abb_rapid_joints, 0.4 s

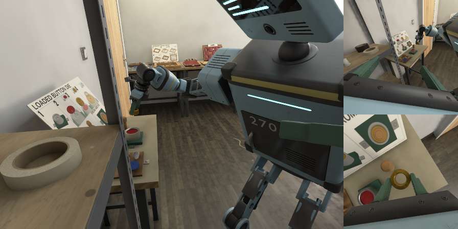R joints -9 61 61 123 60 -103 -131, 324 -613 96, 26 -30 -92, -76 -65 0, 50. L joints 72 60 -17 131 120 -50 133, 406 145 314, 20 -97 -17, -90 -12 -42, 110. Torso joints 388. Base. Camera 682 225 449, -53 -75 -40, -80 59 -5
T_ROB_R: MoveAbsJ [-9.3,60.6,60.7,122.5,59.7,-103.3,-130.7], vmax, fine, tool0;
T_ROB_R: g_MoveTo 50.4;
T_ROB_L: MoveAbsJ [71.8,60.2,-16.6,131.0,119.8,-50.1,133.4], vmax, fine, tool0;
T_ROB_L: g_MoveTo 110.0;
Set_torso [388.0];
Set_base [0.0,0.0,0.0];

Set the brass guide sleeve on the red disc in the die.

T_ROB_R: MoveAbsJ [-6.2,71.2,48.2,131.6,62.9,-102.4,-109.4], vmax, fine, tool0;
T_ROB_R: g_MoveTo 41.9;
T_ROB_L: MoveAbsJ [71.7,60.3,-16.6,131.0,119.9,-50.1,133.4], vmax, fine, tool0;
